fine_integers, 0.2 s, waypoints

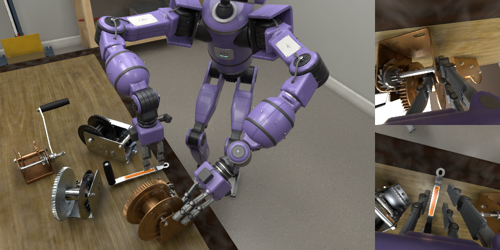R 679 -108 76, 0 0 -100, 71 71 0, 40. L 869 71 89, 67 -52 -53, 60 80 -2, 20. Camera 1415 275 907, -73 -25 -64, -32 95 1
67857,-10843,7595,11987,29018,-1,3953,86891,7132,8896,6759,20479,-4008,1963

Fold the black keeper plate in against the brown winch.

67446,-10881,5995,11986,29021,-2,3952,86129,7502,8896,8490,19928,-4712,0
